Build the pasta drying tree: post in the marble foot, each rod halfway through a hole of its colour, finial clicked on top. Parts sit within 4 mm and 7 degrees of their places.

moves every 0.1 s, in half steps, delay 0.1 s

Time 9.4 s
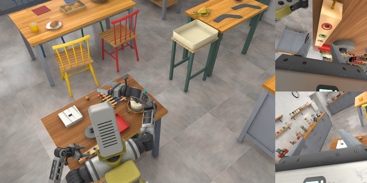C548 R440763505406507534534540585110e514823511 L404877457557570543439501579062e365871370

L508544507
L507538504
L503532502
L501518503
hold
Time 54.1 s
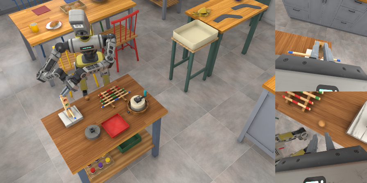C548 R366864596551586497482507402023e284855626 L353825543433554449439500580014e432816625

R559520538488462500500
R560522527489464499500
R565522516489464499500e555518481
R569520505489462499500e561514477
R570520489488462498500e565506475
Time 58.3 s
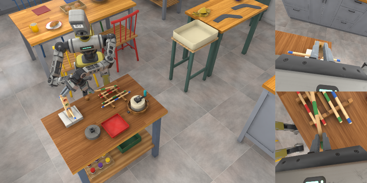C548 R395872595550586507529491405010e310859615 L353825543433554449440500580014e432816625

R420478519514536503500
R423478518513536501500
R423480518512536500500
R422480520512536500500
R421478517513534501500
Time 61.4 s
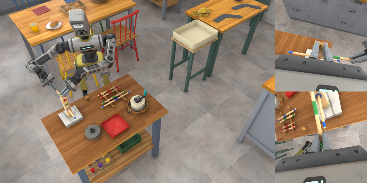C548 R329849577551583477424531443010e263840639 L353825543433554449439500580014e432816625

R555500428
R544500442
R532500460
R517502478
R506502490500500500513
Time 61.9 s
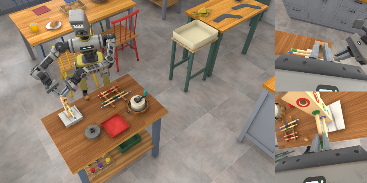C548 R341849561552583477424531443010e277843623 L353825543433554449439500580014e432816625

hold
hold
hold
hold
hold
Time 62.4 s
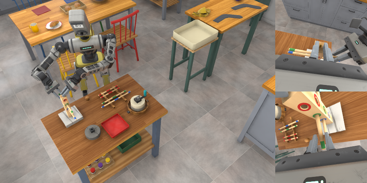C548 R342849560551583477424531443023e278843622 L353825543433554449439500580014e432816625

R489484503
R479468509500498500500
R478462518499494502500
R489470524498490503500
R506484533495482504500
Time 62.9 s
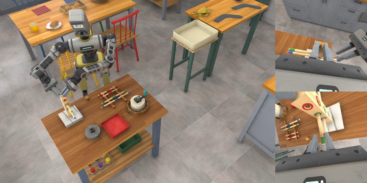C548 R339844562552583477425531441023e276840622 L353825543433554449439500580014e432816625

R522498542494472506500
R533510551493466508500
R541516553492464507500
R544518552492462507500
R544518552492462507500e517518494
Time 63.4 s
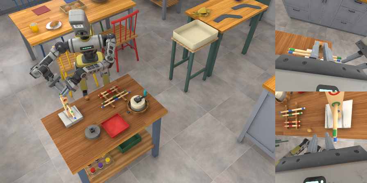C548 R345843575552584485441522423023e276840623 L353825543433554449439500580014e432816625

R544520548490462506500
R546522545490464506500
R549524539489464503500
R551526536489462503500
R553530532489462503500
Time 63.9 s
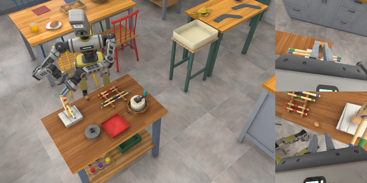C548 R357848588551586494470511405023e281845621 L353825543433554449439500580014e432816625

R555530529489462503500
R557532525488462500500
R557534521489462499500
R559538517489464499500
R562542512488464498500
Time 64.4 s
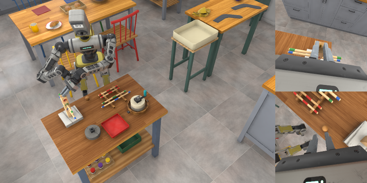C548 R372856596550587503505500400023e290849617 L353825543433554449439500580014e432816625

R567544508488464498500
R568544506489462496500
R567546504489462496500
R565546503490464494500
R562544501490466494500
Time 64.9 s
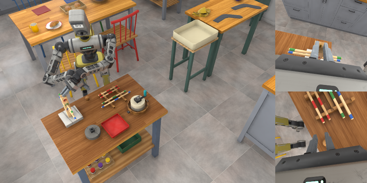C548 R390868598550586510538489408023e303854614 L353825543433554449439500580014e432816625

R555540501491470495500e547516499
R541530500493478496500
R528520500497486498500
R513510498498492499500
hold
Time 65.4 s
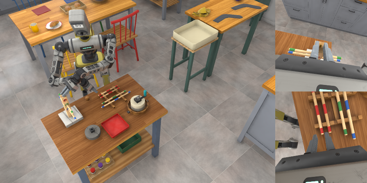C548 R402876599549585516558481421023e313858614 L353825543433554449439500580014e432816625

hold
hold
hold
R509520500
R519538504
R520548505
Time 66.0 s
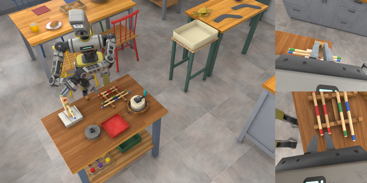C548 R404878599550585517559481422023e314858614 L353825543433554449439500580014e432816625

R520548502
R516542500
R512534500
R505520498501502498500
hold
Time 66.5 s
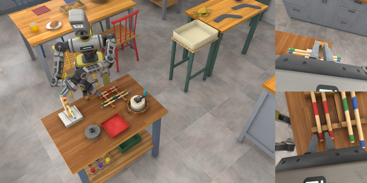C548 R408889600549585517559481422023e317862616 L353825543433554449439500580014e432816625

R499502497500500500500
R501500498500500500476
hold
hold
hold
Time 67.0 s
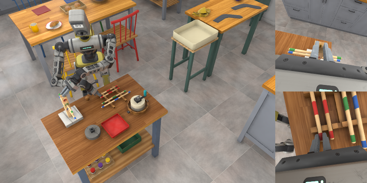C548 R409890600550585517559481421011e316862617 L353825543433554449439500580014e432816625

hold
hold
R497482501
R491460504
R475440507503508502500
R457430510505518503500e472486493
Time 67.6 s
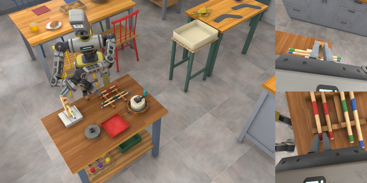C548 R408887601550585517559481421010e316861616 L353825543433554449439500580014e432816625

R440436508509528505500e459490500
R432448507510534506500
R428454505511536504500
R428456505511536504500
R428458505513536505500
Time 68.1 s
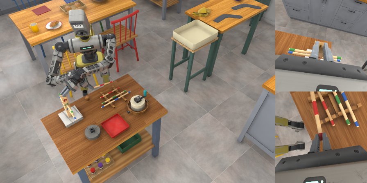C548 R393870603550586510537488408010e304858616 L353825543433554449440500580014e432816625

R430460506514534503500
R430458506512534502500
R428458505512536502500
R429458503512536500500
R429458503512536500500e444478526
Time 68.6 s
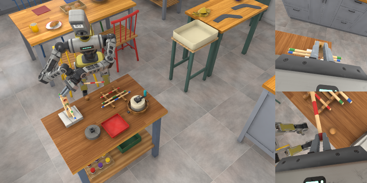C548 R374858605550587502505500400010e289852619 L353825543433554449440500580014e432816625

R430460502513536498500e446476529
R431462500513534498500
R432464494513534498500
R431466488513536498500
R432470482512536495500
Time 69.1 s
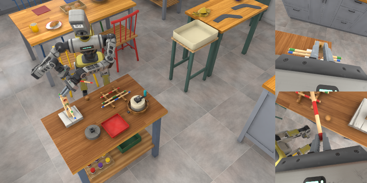C548 R355847606551586495473510404010e274845628 L353825543433554449440500580014e432816625

R432472478512536495500
R433476471512536495500e462478543
R435478465510536494500e471486539
R436484459508536493500e481494533
R436486455508534493500
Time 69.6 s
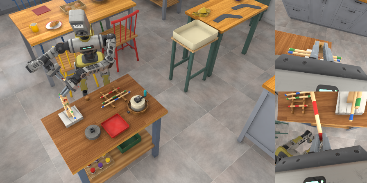C548 R337839600552584486444522420010e262838639 L353825543433554449440500580014e432816625

R442492453508532493500
R451494453507528495500
R463498463505522496500
R476500473502514497500
R488502484501508498500
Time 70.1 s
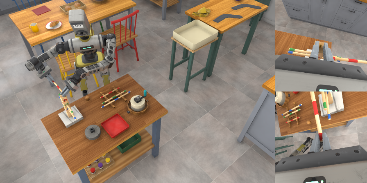C548 R324837589552583479427530439010e260838644 L353825543433554449440500580014e432816625

hold
hold
hold
hold
R509500489
R517500478
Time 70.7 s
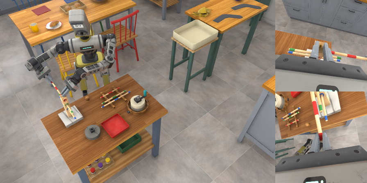C548 R321837587552582476424531443010e260838644 L353825543433554449439500580014e432816625

R520500472
R520500470
R525500464
R534502453e535512446
R543502441
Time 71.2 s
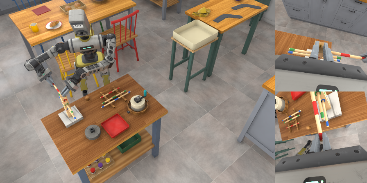C548 R327836580552582477424531443010e262834638 L353825543433554449439500580014e432816625

R549502434
R549500434
R546500439
R535500451
R523502467
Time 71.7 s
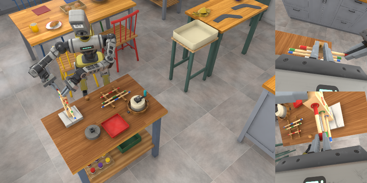C548 R339836564552582477424531443010e276837621 L353825543433554449439500580014e432816625

R512502484
R504502493500500500513
hold
hold
hold
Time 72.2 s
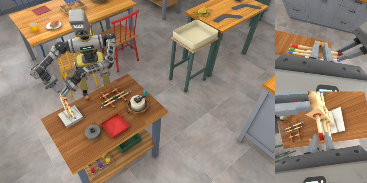C548 R342836560551582476424531443023e280837617 L353825543433554449439500580014e432816625

hold
hold
hold
R487484502 L506502501
R477466508500500500491 L511482504
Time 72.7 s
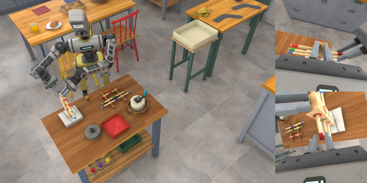C548 R342836560552582476424531443023e280837617 L353825543433554449439500580014e432816625

R479452504499496502500 L519464511
R494446494496492502500e502456485 L529458519
R523450472494484506500e520440470 L553480528501500498500
R544458451490478510500 L576504541503500495509
R554468446487472511500 L592522548505500496500
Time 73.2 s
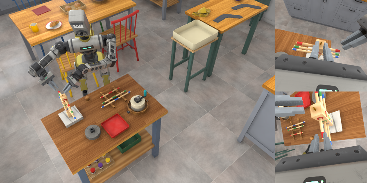C548 R340824559551583478427528437014e281827614 L360819547434556450439500580014e440814626

R549478450484468512500 L599528549505500496500e599538529
R541486456481466510500 L599530552505500496500e593538534
R534494464481466510500 L601530553503500495500
R527498472482470508500 L601530553503502495500
R523502476483474506500 L601530553506502494500
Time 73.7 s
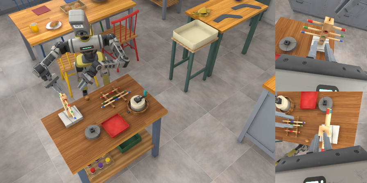C548 R352819546549585480447511416014e296818604 L386825560437560451439500579023e466822634

R516504484486480504500 L599534552506500494500
R509504492492486502500 L598538554506500494500
R505502496 L598540554506502494500
R501500498497498501500 L598544551507502492500
L595550547508500491500
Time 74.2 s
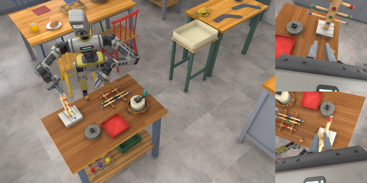C548 R356819542549585480461501408014e300817603 L412834574440566454439500579023e486828651

R500500500500500500500 L592554548508500491500
L591560547509500489500
L589564546509502489500
L584568546510502487500
L583572545510500487500
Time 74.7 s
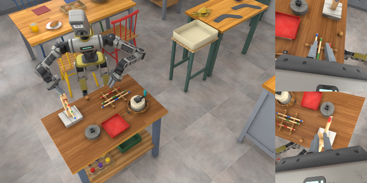C548 R356819542549585480462500408014e300817602 L435847586446573458439500579023e498831670

L582576542511500488500
L578580540512500486500
L571578538511500485500
L562570533510500487500
L546552524508500491500
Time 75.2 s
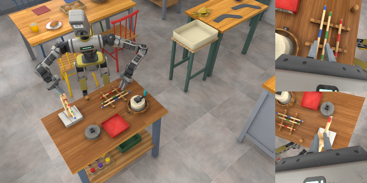C548 R356819542549585480462500408014e300817603 L456867597455582466440500580023e503831685

L531534515504500493500
L514516508502500497500
hold
L500500500
hold
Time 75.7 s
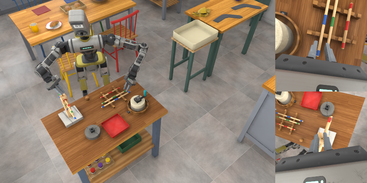C548 R356819542549585480462500408014e300817602 L465877602460586470440500580023e504831689

hold
hold
R499500502
R499498502 L499500497
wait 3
R502514501 L495518497
R502528501 L489538491
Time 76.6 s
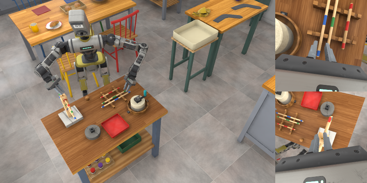C548 R356819543549585480462500408014e300817603 L465877602460586470440500580023e504831689

R500534500 L485550489
R498530499 L485548489
R498528499 L488542493
R500524500 L491534495
R500520500 L497518498
